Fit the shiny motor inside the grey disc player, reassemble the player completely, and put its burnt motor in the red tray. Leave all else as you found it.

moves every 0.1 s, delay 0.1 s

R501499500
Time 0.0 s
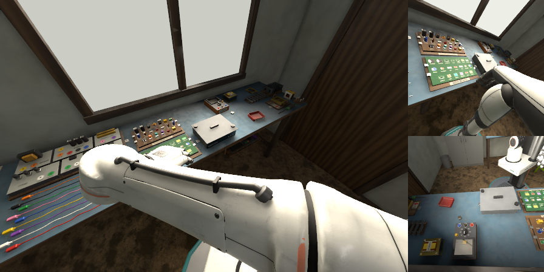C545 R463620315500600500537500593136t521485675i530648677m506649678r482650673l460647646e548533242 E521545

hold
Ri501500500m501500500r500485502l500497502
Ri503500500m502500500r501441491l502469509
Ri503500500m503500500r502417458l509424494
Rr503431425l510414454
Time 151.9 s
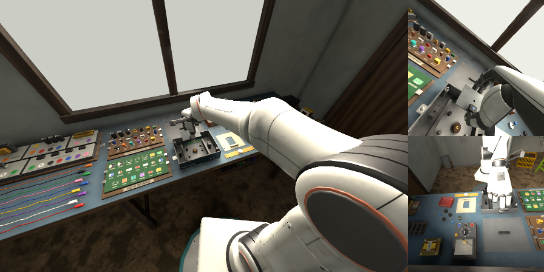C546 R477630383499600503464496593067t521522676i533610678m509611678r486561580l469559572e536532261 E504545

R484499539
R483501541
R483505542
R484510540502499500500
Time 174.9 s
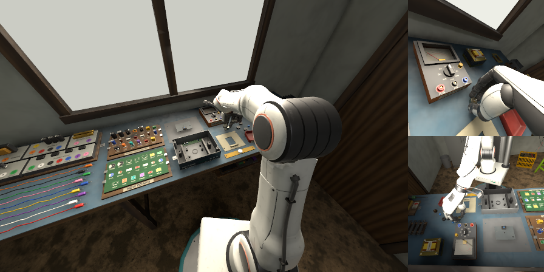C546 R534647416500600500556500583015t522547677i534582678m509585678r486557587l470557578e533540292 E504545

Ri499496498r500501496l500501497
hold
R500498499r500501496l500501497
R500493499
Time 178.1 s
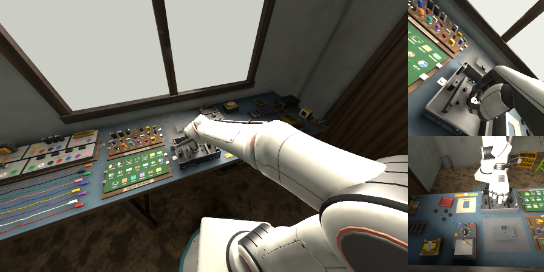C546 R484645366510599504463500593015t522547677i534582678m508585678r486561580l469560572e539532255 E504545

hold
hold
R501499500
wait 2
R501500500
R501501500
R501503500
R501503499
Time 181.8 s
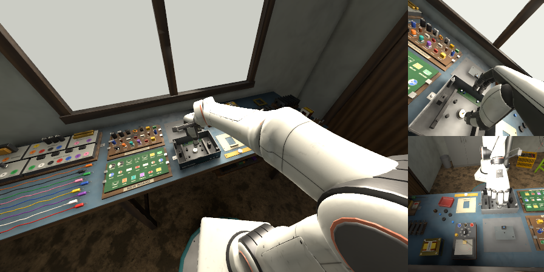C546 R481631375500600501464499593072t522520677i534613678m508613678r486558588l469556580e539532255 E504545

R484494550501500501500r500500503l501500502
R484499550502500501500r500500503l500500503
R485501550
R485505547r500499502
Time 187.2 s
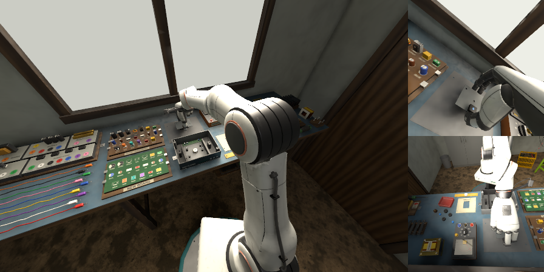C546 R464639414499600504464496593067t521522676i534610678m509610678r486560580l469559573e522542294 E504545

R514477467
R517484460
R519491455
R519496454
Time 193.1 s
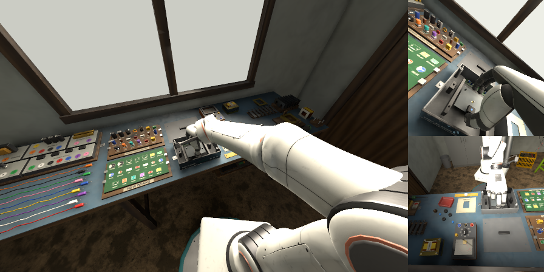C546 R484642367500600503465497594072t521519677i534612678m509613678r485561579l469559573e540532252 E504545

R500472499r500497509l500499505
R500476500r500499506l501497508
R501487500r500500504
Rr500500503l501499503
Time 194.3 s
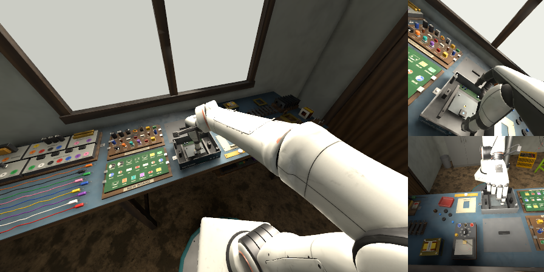C546 R484630367500600503465497594087t521498678i527637679m506576647r486557593l469556584e542533247 E504545

Rm501493472r500500501
Rm500499489
Ri499501500
hold
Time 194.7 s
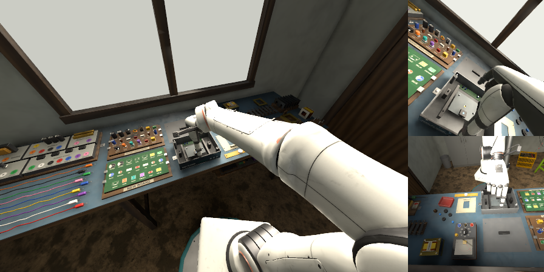C546 R484630367500600503465497594100t522484675i522648676m508562607r486557594l470555585e542533247 E504545

hold
hold
R502496501t500503501i500497501
R505493503t500509502i500491502
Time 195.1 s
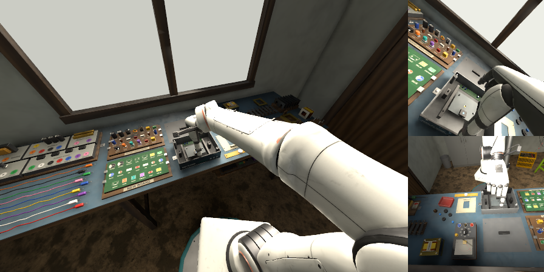C546 R485630367500600503465497594099t522484675i522648676m508562606r486557594l470555585e542533247 E504545

R509493505t500511501i500489501
R512495507500499500500t500512500i500490500
R516496509t499510500i499489500
R519497510t499511500i499487500
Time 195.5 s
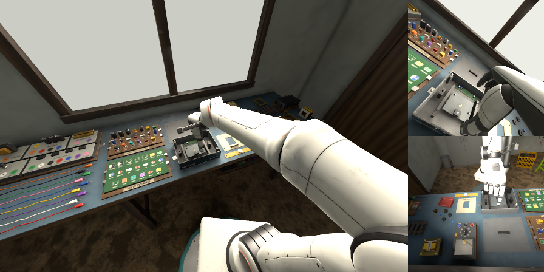C546 R488627369500600503464497593079t522498677i522635678m508562606r486557594l470555585e542533247 E504545

R521497512501499500500t500512500i500487500
R524497514t500510500i500489500
R526498516501499500500t500510500i500488497
R526500516t500510500i500488491
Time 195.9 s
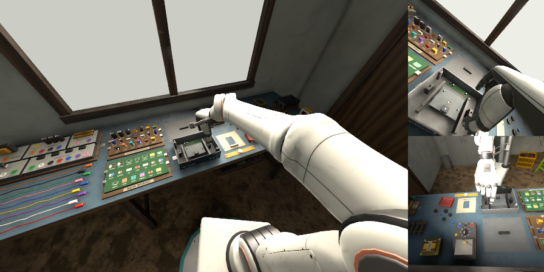C546 R498626375499600504463496593057t521512677i521619678m508562606r486557594l470555585e540533248 E504545

R527500516500498500500t500509496i501488484
R527499516501498500500t500508491i502489482
R527500516501498500500t501509484i502490488
R527499516t501507486i502490495
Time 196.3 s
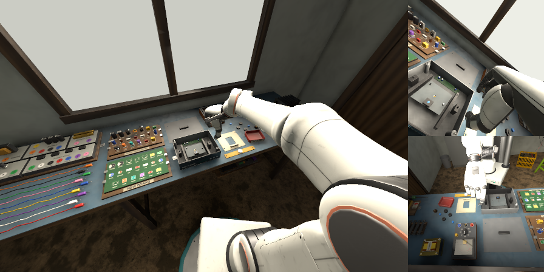C546 R509627382498600504460496592036t522524671i523601659m508562606r486557594l470555585e538532253 E504545

R528500516501499500500t500505490i501490499
R527500515501498500500t501507493i501495500
R527500515t502511495i501495500
R526499516501499500500
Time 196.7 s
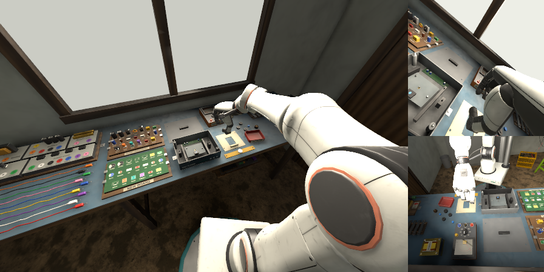C546 R521627390498600504457495590022t523533656i525592657m509562606r486557594l470555585e538532260 E504545

R526499516501498500500t501507499
R527500515t500502500i500498500
R527500515501498499500t500501500
R527499516501498500500t500502500
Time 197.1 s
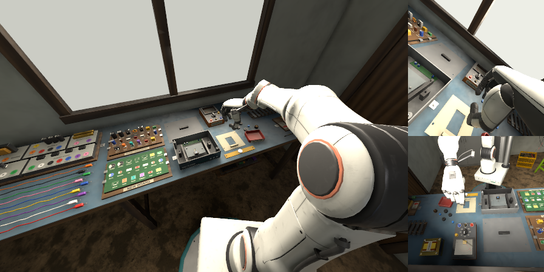C546 R532627397497600505455494589012t524542655i525589657m509562606r486557594l470555585e540533268 E504545

R526499516t500499500
R526500516501499500500t500504499i500495498m500500498r500500499l500500499
R526500515501498500500t500502500i500499500m501500500r499500500l500501500
R526499515501498500500t500504499i500497499m500500499r500500499l500500499
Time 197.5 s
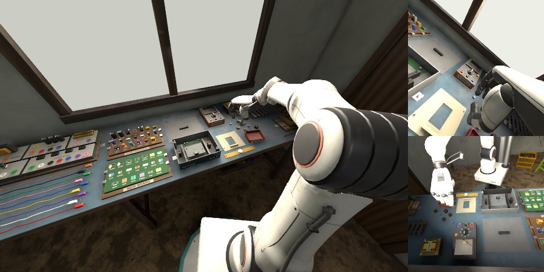C546 R544627404497600506452493588009t524544654i525586656m509562604r486557593l470555584e543535277 E504545

R527499515t500501501i500502501m500500501r500500501l500500501
R526500515501498500500
R526500515
R526501515500499500500
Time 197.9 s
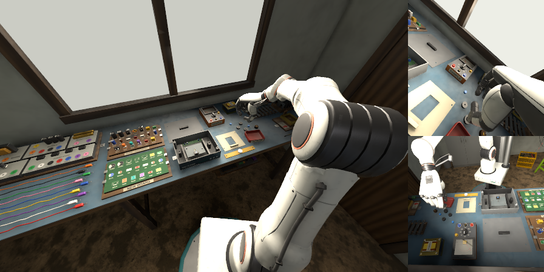C546 R555627412496600506450493586008t524545655i525588657m509562605r486557594l470555585e547538286 E504545

R526503515501498500500
R525507515501498500500
R522510513501499500500
R520513511501499500500
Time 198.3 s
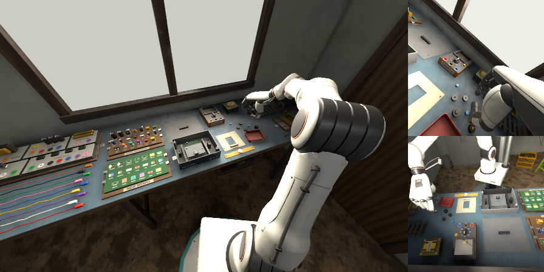C546 R566629419495600506447492585008t524545655i525588657m509562605r486557594l469555585e553543295 E504545

R516515509501499500500
R512517507
R508516504
R506516502
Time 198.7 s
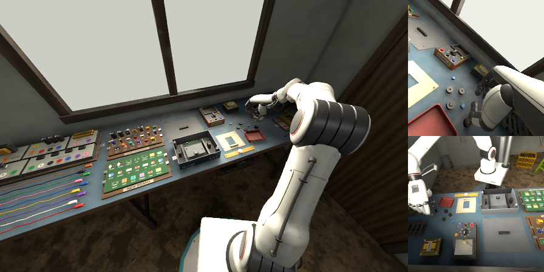C546 R572636423495600507446492584008t524545655i525588657m509562605r486557594l469555585e558547302 E504545

R503514501501499500500
R501512500
R500509499
R500507499
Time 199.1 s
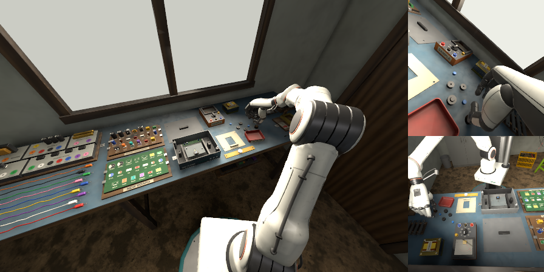C546 R574643423495600507446491583008t524545655i525588657m509562605r486557594l469555585e560549304 E504545

hold
hold
hold
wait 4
R499499499
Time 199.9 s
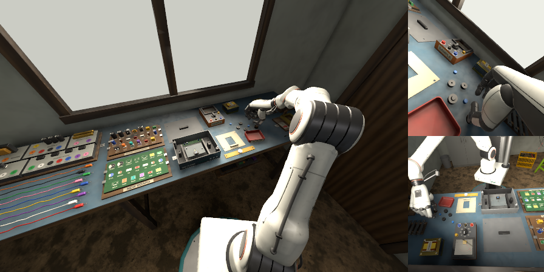C546 R574644423495600508446491583008t524545655i525588657m509562605r486557594l469555585e560550304 E504545

hold
hold
hold
R495504496
R491510494
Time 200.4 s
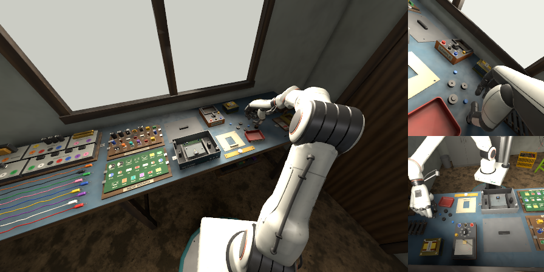C546 R573644423495600508446491583008t524545655i525588657m509562605r486557594l469555585e560550304 E504545

R491513495
R494513497
R497512498
R499510498
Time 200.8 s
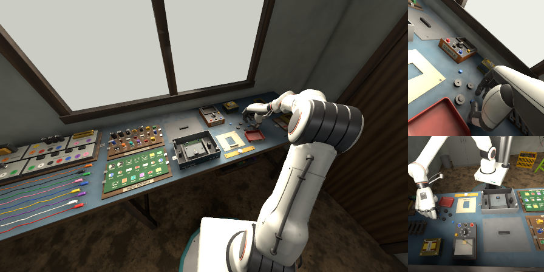C546 R570650422495600508446491583008t524545655i525588657m509562605r486557594l469555585e559549304 E504545

R500508498
R500505499
hold
hold
hold
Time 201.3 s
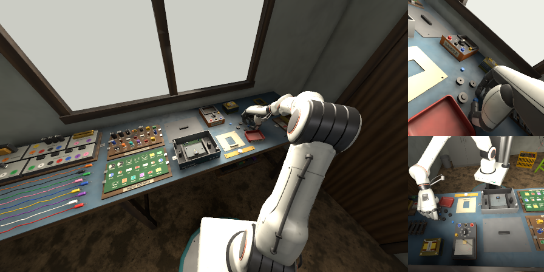C546 R570653421495600507446491583008t524545655i525588657m509562605r486557594l469555585e559550305 E504545

R500497499t500505500i500495500
R500494499500500500500
R500494499i500494500
Rt500503500i501494500
Ri501494500
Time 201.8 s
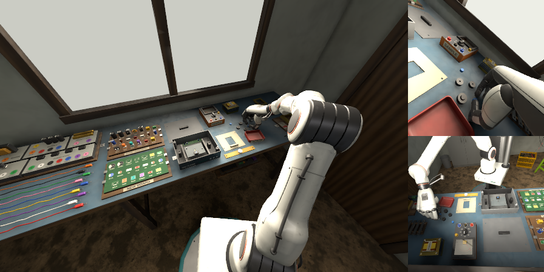C546 R570651421495600507446491583001t525550655i525583657m509561605r486557594l469555585e559549304 E504545

Rt500503500i501494499
Rt500499500i500499499
Rt500502498i500496497m500500499r500500499l501500499
Rt501505497i501494496m500500496r500500496l501500496
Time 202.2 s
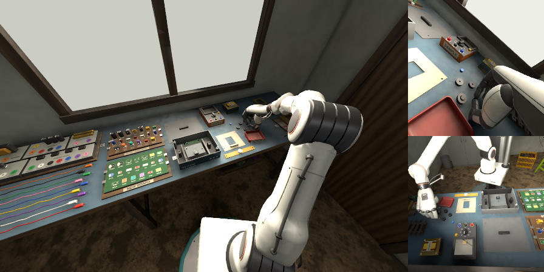C546 R570651421495600507446491583000t524551655i526579658m509561605r486557594l469555585e559549304 E504545

Rt501508496i501493496m500500495
Rm500500495r500500496l501501496
Rm500500495r500500496l501501496
Rm500500496r500500496
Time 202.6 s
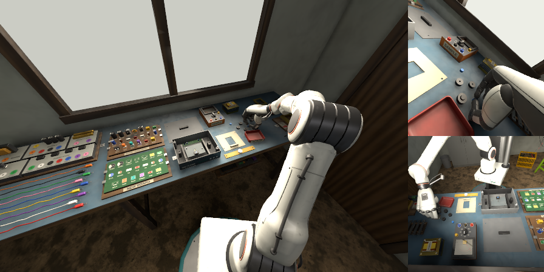C546 R570651421495600507446491583000t525551655i526579657m509562600r486557590l470556581e559549304 E504545

Rm500500496r500501496l500501497
R500498499m500500496r500501496l500501497
R499492499
R498484498m500500496r500501496l500501497
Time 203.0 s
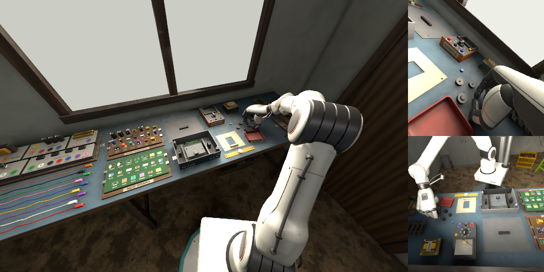C546 R570651421495600507446491583000t525551655i526579657m509562595r486558585l470557577e559549304 E504545

R495476497
R490471494m500501497r499501497l500501497
R479472488
R468475482m500502498r499502499l500501499
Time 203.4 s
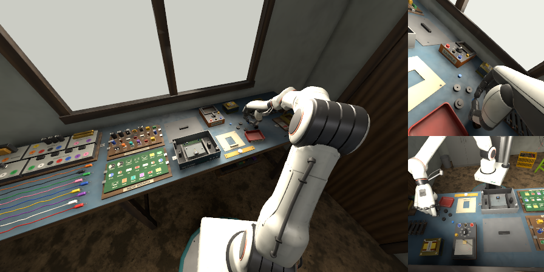C546 R568642420495600508446491584000t525551655i526579657m509562590r486558581l469559573e556546300 E504545

R459482478
R455490476
R453496474r500502499
R454498474
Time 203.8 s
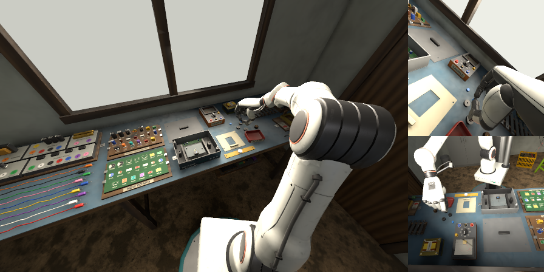C546 R551635411495600508446491584000t525551655i526579657m509564589r486560580l469559572e548539288 E504545

R454499474
R453499474
R454499475
R454499475
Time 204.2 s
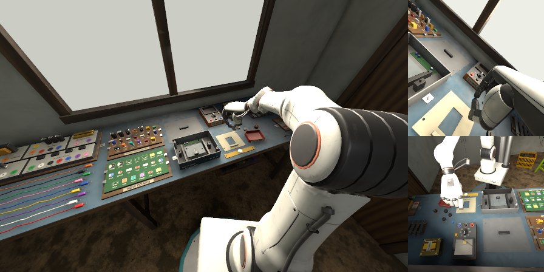C546 R531635400496600508446491584000t525551655i526579657m509564589r486561579l469560572e541534276 E504545

R454499474
R454499474
R454499474
R454499475
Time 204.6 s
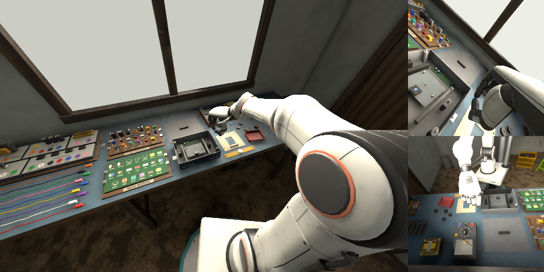C546 R510635389496600508446491584000t525551655i526579657m509564589r486561579l469560572e538533264 E504545

R454499475
R455499475
R458500477
R463502479
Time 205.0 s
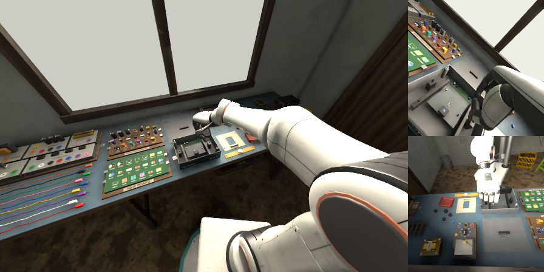C546 R490635378497600508446492584000t525551655i526579657m509564589r486561579l469560572e538532256 E504545

R468505482499500502500
R473508485
R482512490
R490515494
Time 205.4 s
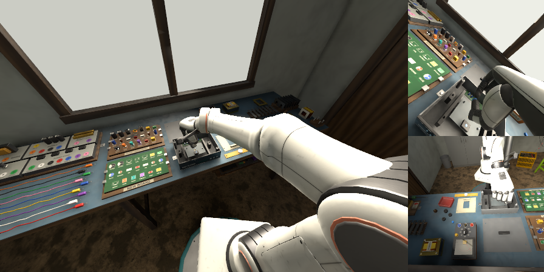C546 R475637370496600507446492584000t525551655i526579657m509564589r486561579l469560572e539532255 E504545

R497514497
R500510499
R501505500
hold
